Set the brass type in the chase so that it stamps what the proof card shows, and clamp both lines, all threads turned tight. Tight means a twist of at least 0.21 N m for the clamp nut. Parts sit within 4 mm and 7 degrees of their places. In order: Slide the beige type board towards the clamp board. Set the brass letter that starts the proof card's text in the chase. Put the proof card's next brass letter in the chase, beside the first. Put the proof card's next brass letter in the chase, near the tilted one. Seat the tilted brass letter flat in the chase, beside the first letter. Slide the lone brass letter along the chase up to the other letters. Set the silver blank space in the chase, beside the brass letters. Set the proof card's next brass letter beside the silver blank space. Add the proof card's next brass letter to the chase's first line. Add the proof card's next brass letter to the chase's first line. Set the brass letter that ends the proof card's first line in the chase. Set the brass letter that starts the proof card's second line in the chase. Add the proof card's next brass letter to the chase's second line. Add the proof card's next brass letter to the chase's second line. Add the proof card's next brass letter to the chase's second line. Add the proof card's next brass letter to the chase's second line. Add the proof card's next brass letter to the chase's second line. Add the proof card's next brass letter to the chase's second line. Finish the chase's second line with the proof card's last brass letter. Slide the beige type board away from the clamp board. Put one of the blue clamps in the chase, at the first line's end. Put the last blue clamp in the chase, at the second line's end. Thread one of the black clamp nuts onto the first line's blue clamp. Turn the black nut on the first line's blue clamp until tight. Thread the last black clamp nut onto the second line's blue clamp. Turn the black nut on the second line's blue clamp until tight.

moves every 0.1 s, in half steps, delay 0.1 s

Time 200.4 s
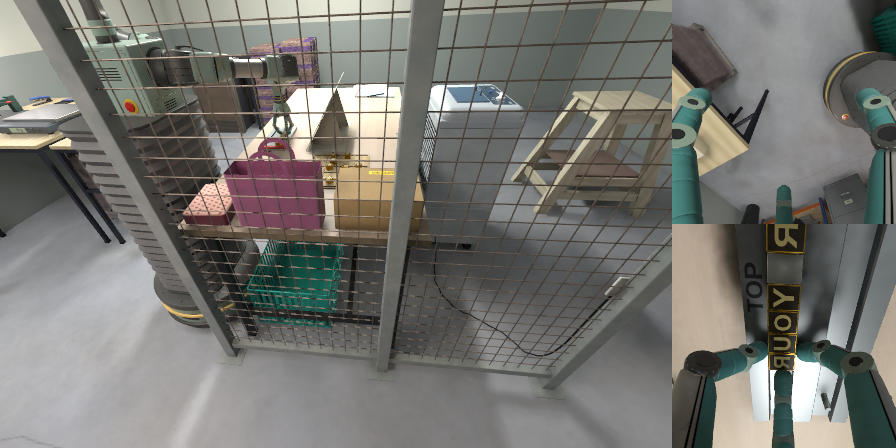C539 R424634622500600500418500558026t500474646i520511646m486507643e446550559 L231576646500600500598500483142t500582647i571459647m429459647e293534618

R499480499
R497466497
R498456493
R495458473500502500500t500501500i501501500m496503501
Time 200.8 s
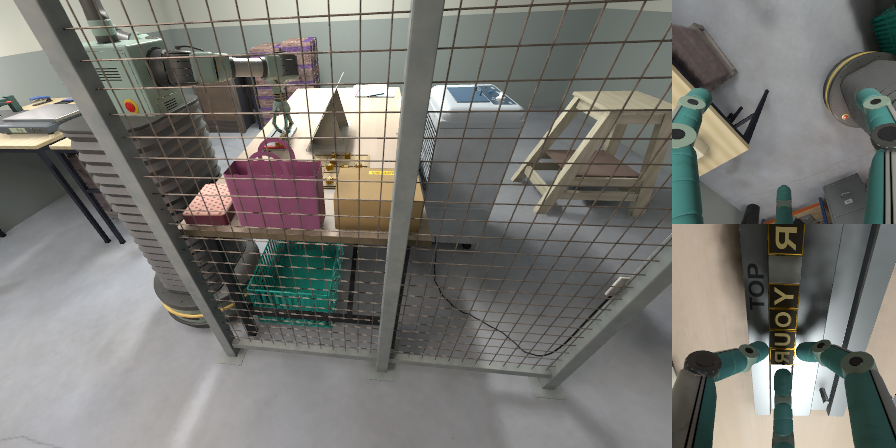C539 R424631622500600500418500558026t500474646i520511646m486507643e447549559 L231576646500600500598500483142t500582647i571459647m429459647e293534618

R494466446500504500500m494505502
R493480404500506500500t500500501i502502501m493505503
R495488367500508500500
R500494342499510499500t500499500m497502502
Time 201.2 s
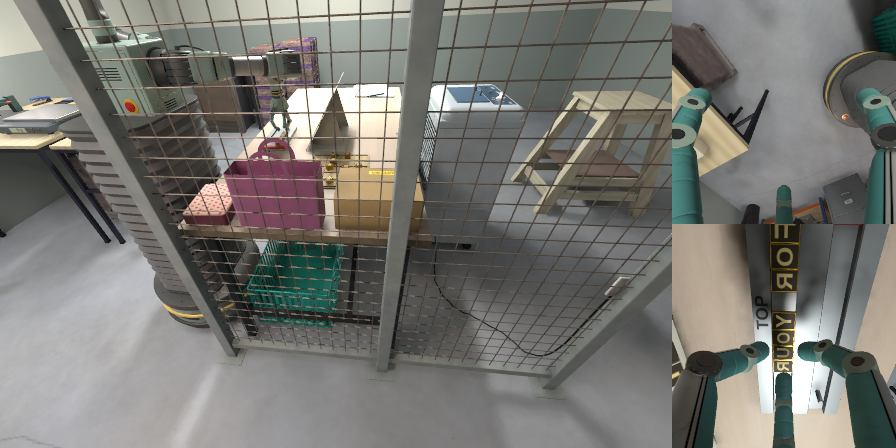C539 R424626609500600500420500560033t500475647i522512646m480511646e453545547 L231576646500600499598500483142t500582647i571459647m429459647e293534618

R509496333500512500500m498501501
R519498331499512501500
R530498334499512501500m499501500
R541498337497512500500
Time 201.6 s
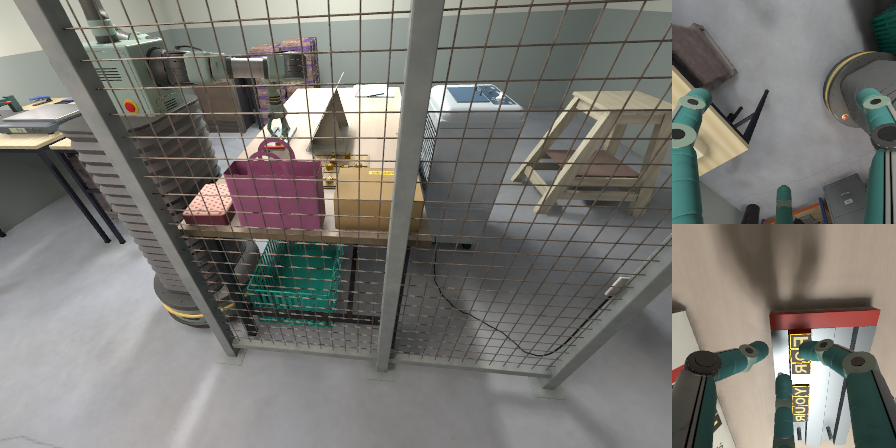C539 R426626584500600501424499565035t500474646i522513646m478512647e458545528 L231576646500600500598500483142t500582647i571459647m429459647e293534618

R550496339499512499500
R561496342500512500500
R570496345500510500500e466470331 Le499502501
R578498350499512501500e455474337
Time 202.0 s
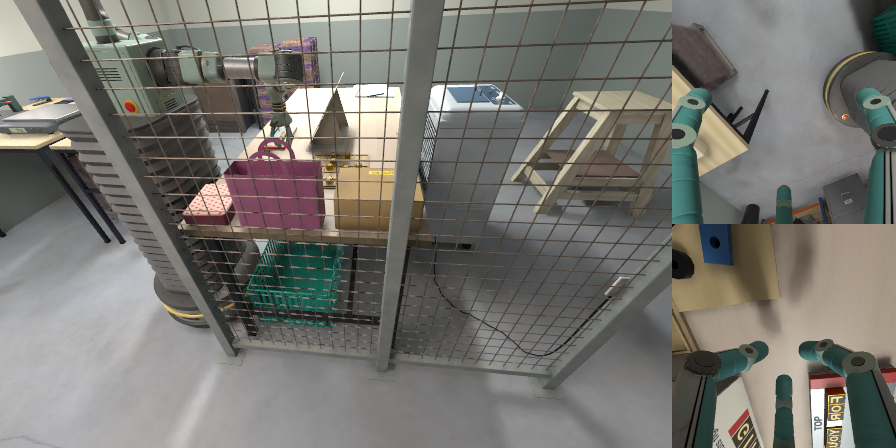C539 R438626554500600501429500570035t500474646i522513646m478513646e457538492 L231576646500600500598500483142t500582647i571459647m429459647e292534618

R583498354499510501500
R590498359500512500500
R595498361499512499500
R601496364499512499500
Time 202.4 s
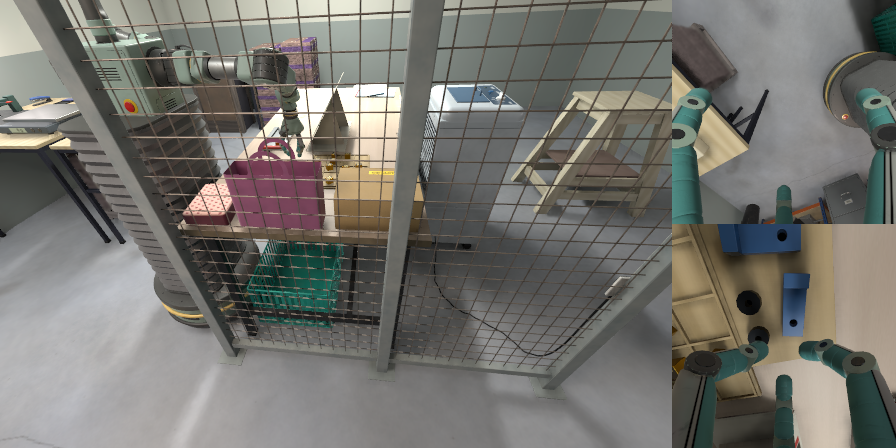C539 R451626533499600500433499574035t500474646i522513646m478513646e449535472 L231576646500600500598500483142t500582647i571459647m429459647e292534618

R604496367499512499500e451480430
R607498370500510500500e460486447
R607500372500510500500e470496462
R604502381501510499500e480502475
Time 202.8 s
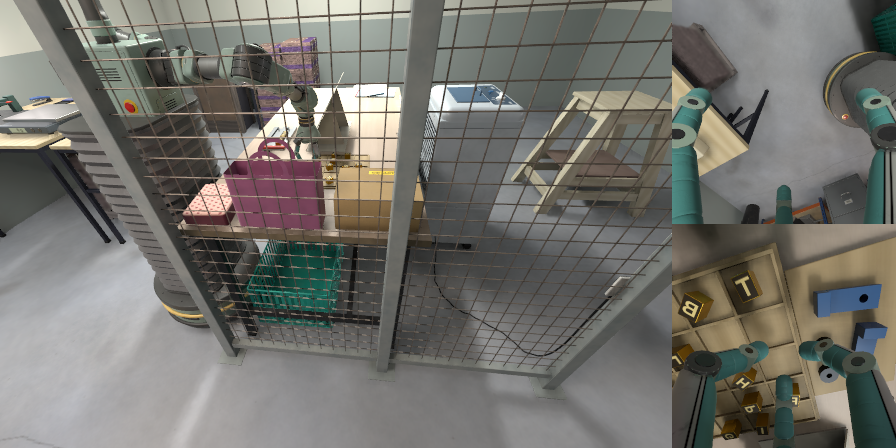C539 R469626511499600500438500579035t500474646i522513646m478513646e441531458 L231576646500600500598500483142t500582647i571459647m429459647e292534618

R593504392500510497500e491508489
R569504420500508497500e499512496
R542504448
R519498477
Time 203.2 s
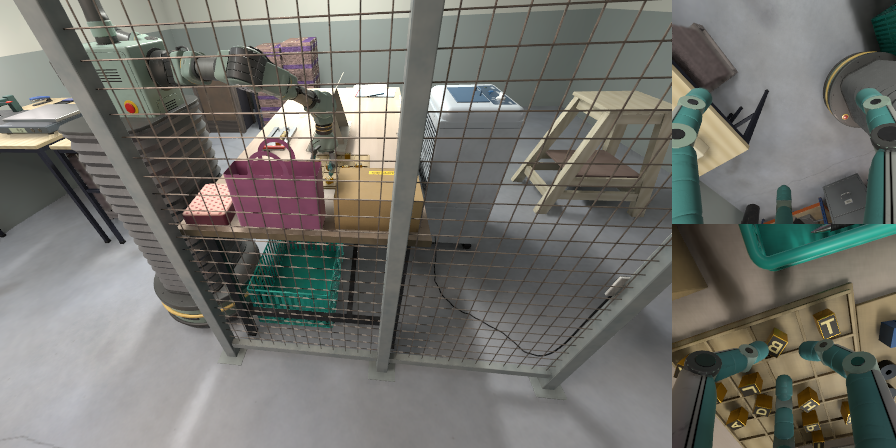C539 R484628494500600500443499582035t500474646i522513646m478513646e438532455 L231576646500600499598500483142t500582647i571459647m429459647e292534618

hold
R500496497
hold
hold
R499506499
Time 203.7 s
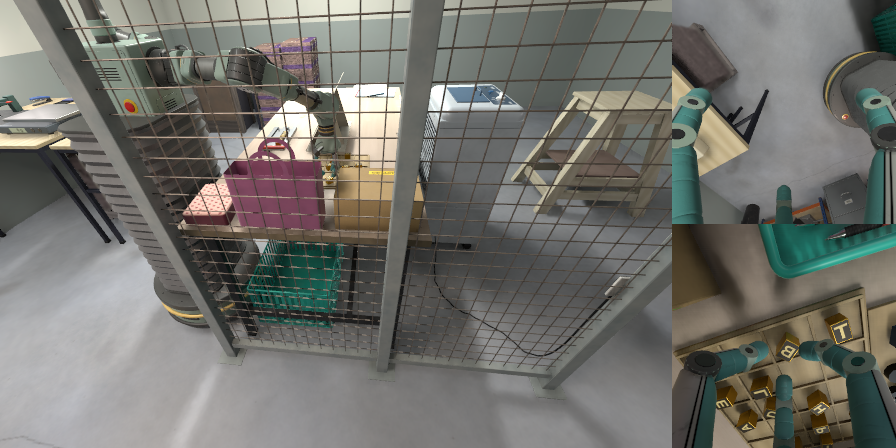C539 R486628492500600500443500582035t500474646i522513646m478513646e438532455 L231576646500600500598500483142t500582647i571459647m429459647e292534618

R497516500
R497530500
R497536500
R499532499500500500500
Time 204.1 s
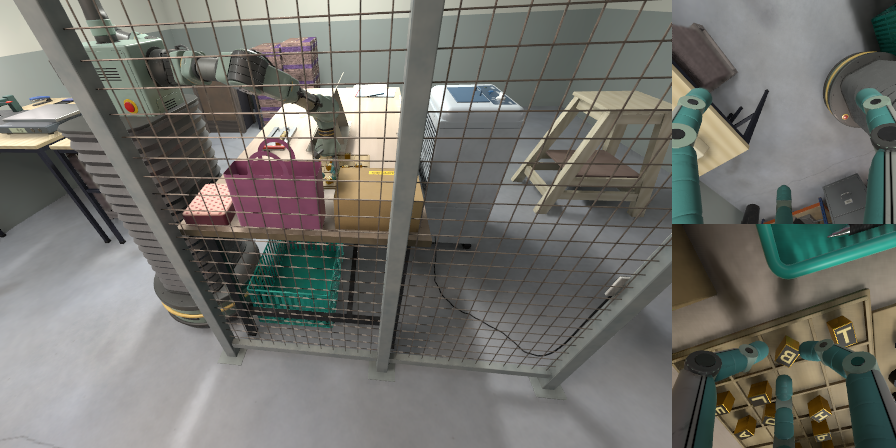C539 R486632492500600500443500582035t500474646i522513646m478513646e439535456 L231576646500600500598500483142t500582647i571459647m429459647e292534618

R497522497
hold
R497502500
hold
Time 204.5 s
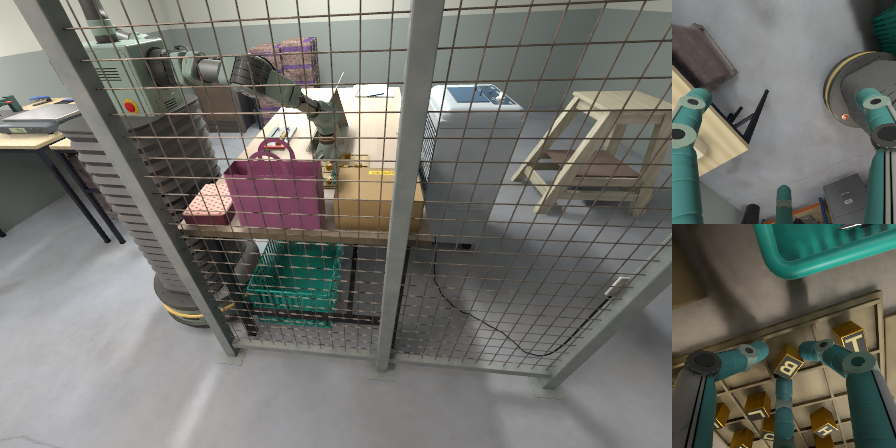C539 R486635492500600500443500582035t500474646i522513646m478513646e439536457 L231576646500600500598500483142t500582647i571459647m429459647e292534618

R499498499t500504500i497498500m503498500
Rt500511500i490494500m510494500
Rt500511500m510494500
Rt500500499i497499498m503499498
Rt500501497i491497494m508497494
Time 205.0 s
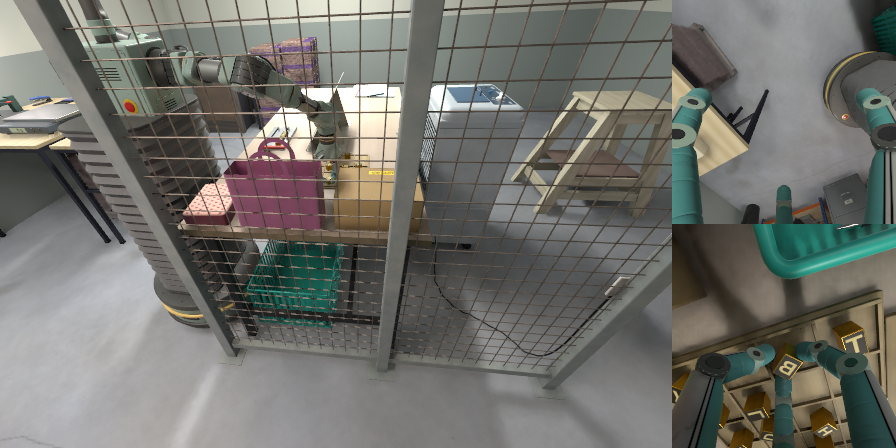C539 R486635492500600500443500582023t500484646i519509648m481509648e440536457 L231576646500600500598500483142t500582647i571459647m429459647e292534618

Rt500506495i484493490m516493490
Rt500511494i481491489m519491489
Rt500508496
Rt500506497
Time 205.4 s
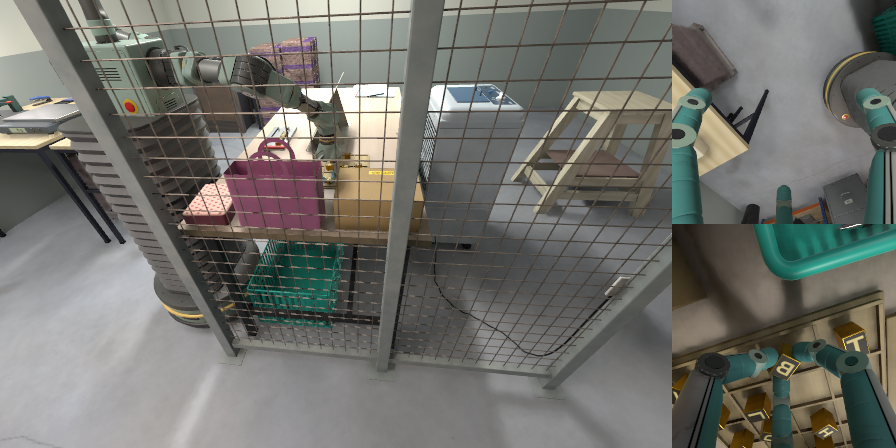C539 R486636492500600500443500582020t500486643i518507645m482507645e440536457 L231576646500600500598500483142t500582647i571459647m429459647e292534618

hold
hold
R499488499
R499476499i481494491
R497458500
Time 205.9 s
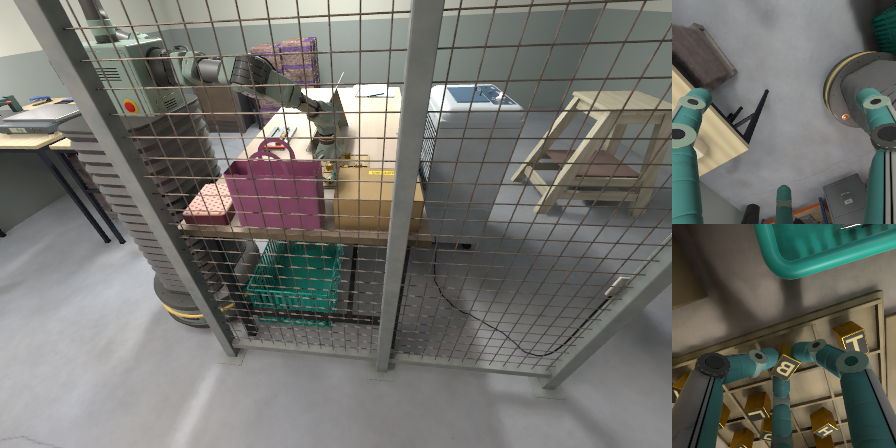C539 R486634492500600500443500582019t500486643i518507645m482507645e439536457 L231576646500600500598500483142t500582647i571459647m429459647e292534618

R494446503500498500500e490474490
R483446517500488500500e491478492
R467456537500474500500e496476499
R443474567500450500500e506480508
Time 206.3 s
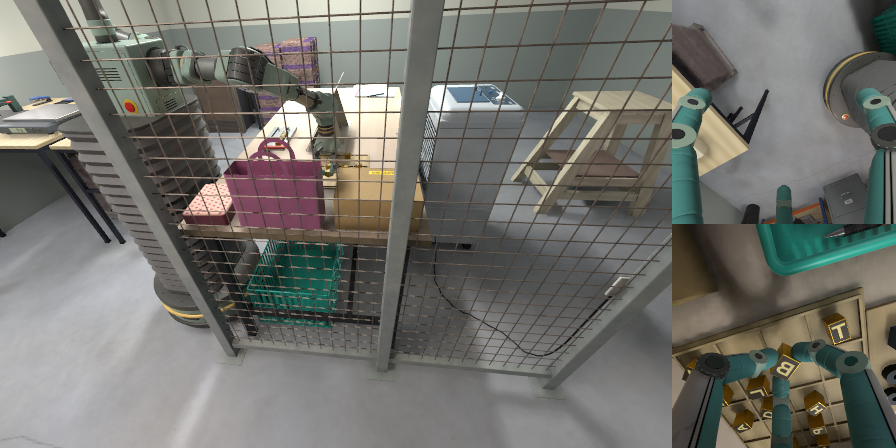C539 R485627494500600500440500580019t500486643i518507645m481507645e438532455 L231576646500600500598500483142t500582647i571459647m429459647e292534618

R422488595500432500500
R407494613500420500500m519494490
R400496620501416501500i481495490
R397496620501414501500
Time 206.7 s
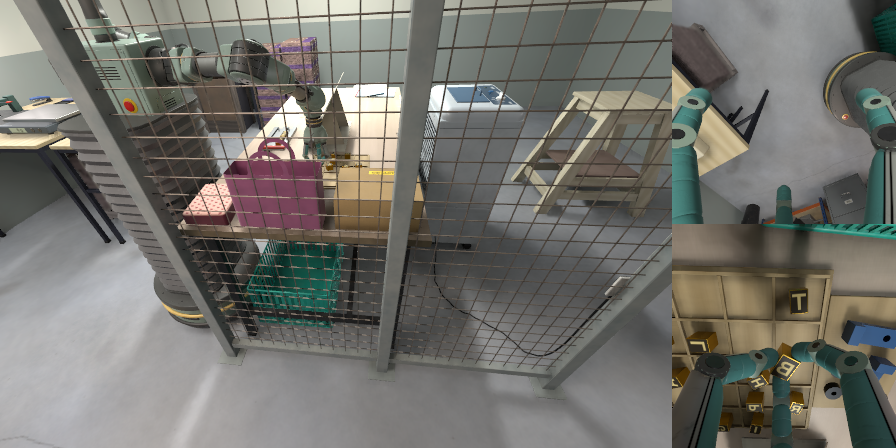C539 R470625512500600499411501546019t500486643i518507645m482507645e441528460 L231576646500600500598500483142t500582647i571459647m429459647e292534618

R399496622501414501500m519494491e545508566
R399498622501412501500
R400496620500414500500m519495491
R400496620500414500500
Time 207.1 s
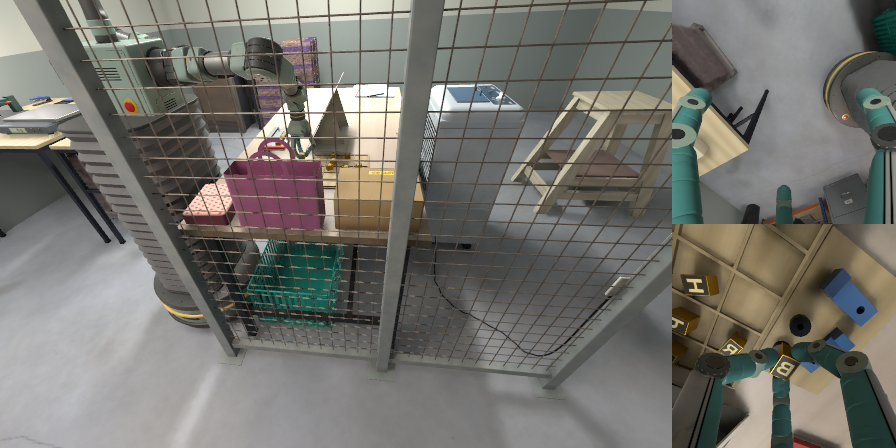C539 R453625533500600500400500496019t500486643i518507645m481507645e449530472 L231576646500600500598500483142t500582647i571459647m429459647e292534618

R399496622501414501500
R399498622501414501500
R399496622501412501500
R399496622501412501500
